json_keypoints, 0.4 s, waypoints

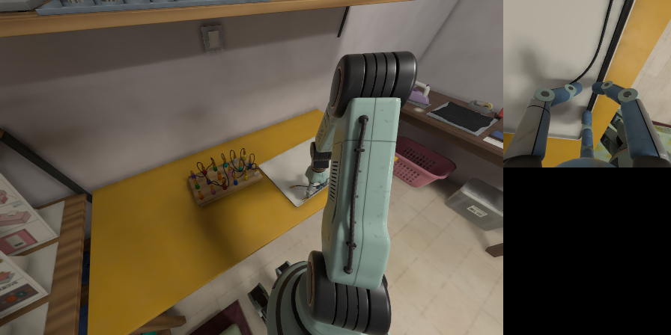R 256 -346 38, -6 -16 -99, -98 22 2, 40, tips 0 -17 147, 15 9 147, -42 25 147. Base. Head -34 49. Camera 38 166 713, 55 -37 -75, -56 -83 0
{"arm": {"points": [263.0, -327.0, 156.0, 285.1, -352.5, 37.1, 226.8, -339.4, 38.5], "thumb": [0.0, -17.3, 146.6], "index": [15.0, 8.7, 146.5], "middle": [-42.4, 24.6, 146.7]}, "base": [0.0, 0.0, 0.000], "head": [-0.594, 0.852]}

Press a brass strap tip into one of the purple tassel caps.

{"arm": {"points": [263.1, -326.9, 156.0, 281.6, -351.6, 37.1, 230.3, -340.1, 38.4], "thumb": [0.0, -11.4, 146.6], "index": [11.0, 6.7, 146.5], "middle": [-42.6, 24.8, 146.7]}, "base": [-0.1, 0.1, 0.000], "head": [-0.593, 0.851]}
